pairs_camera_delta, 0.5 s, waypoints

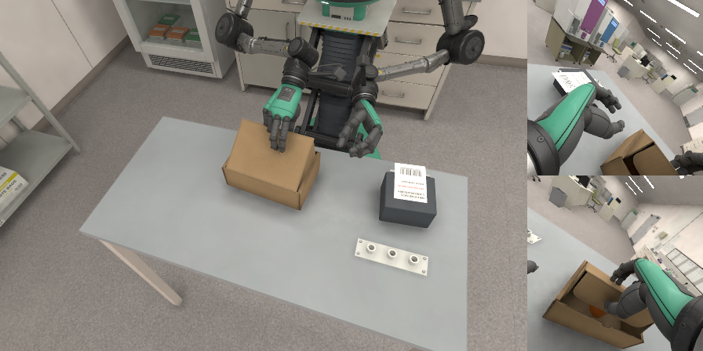R 51 -85 826, -7 81 58, -44 49 -75, 39, tips 15 19 124, 24 73 125, 6 74 125, -10 42 59, -22 40 54. L 206 -70 796, -68 72 -12, -67 -55 49, 22, tips 15 -29 125, 24 -65 126, 6 -65 125, -10 -41 66, -21 -39 60. Base. Camera 747, -9 -59 -80

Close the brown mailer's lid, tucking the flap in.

R: position x=+3 y=+5 z=+13 rotation rx=-4.6 ry=-1.8 rz=+1.9 grip=-13 thumb thumb_x=+0 thumb_y=+3 thumb_z=+0 index index_x=+0 index_y=+0 index_z=+0 middle middle_x=-1 middle_y=-2 middle_z=+0 ring ring_x=+0 ring_y=-1 ring_z=+3 little little_x=+1 little_y=+0 little_z=+2 | L: position x=-1 y=+1 z=+1 rotation rx=+0.9 ry=+0.4 rz=-0.1 grip=-1 index index_x=+0 index_y=+0 index_z=+0 middle middle_x=+0 middle_y=+0 middle_z=+0 ring ring_x=+0 ring_y=+0 ring_z=+0 little little_x=+1 little_y=+0 little_z=-1 | base forward=+1 left=+0 turn_left=+0.0
